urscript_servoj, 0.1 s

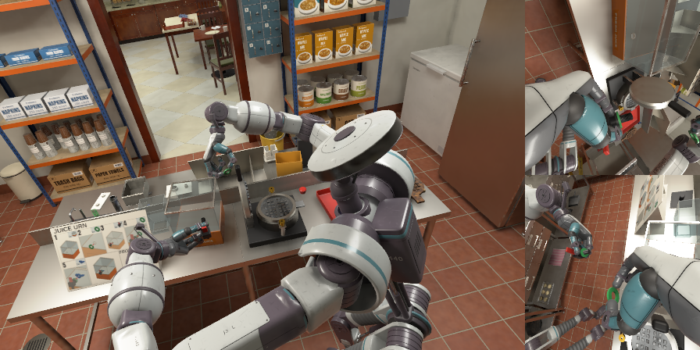R joints 103 44 -60 95 118 -97 40, 614 -111 440, -77 22 -60, 60 57 -55, 14, tips 25 33 134, 26 80 135, 9 55 83. L joints 115 62 -102 106 149 -61 78, 593 114 341, -45 -89 9, -21 20 96, 10, tips 22 -37 153, 24 -77 154, 9 -56 79. Torso joints 485. Base. Camera -70 673 1191, 44 -66 -61, -87 -47 -11
servoj([1.8017, 0.7685, -1.0543, 1.6575, 2.0534, -1.6949, 0.6896]) # right
rq_move(224) # right
set_thumb([0.025, 0.033, 0.134]) # right
set_index([0.026, 0.080, 0.135]) # right
set_middle([0.009, 0.055, 0.083]) # right
servoj([2.0157, 1.0860, -1.7801, 1.8526, 2.6020, -1.0703, 1.3567]) # left
rq_move(234) # left
set_thumb([0.022, -0.037, 0.153]) # left
set_index([0.024, -0.077, 0.154]) # left
set_middle([0.009, -0.056, 0.079]) # left
set_torso([0.485])
set_base([0.000, 0.000, 0.0000])

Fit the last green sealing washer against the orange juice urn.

servoj([1.8015, 0.7709, -1.0532, 1.6605, 2.0545, -1.6945, 0.6900]) # right
rq_move(255) # right
set_thumb([0.024, 0.035, 0.133]) # right
set_index([0.027, 0.077, 0.134]) # right
servoj([2.0171, 1.0869, -1.7801, 1.8559, 2.6008, -1.0686, 1.3589]) # left
rq_move(255) # left
set_thumb([0.025, -0.058, 0.147]) # left
set_index([0.028, -0.053, 0.145]) # left
set_base([0.006, 0.005, -0.0041])
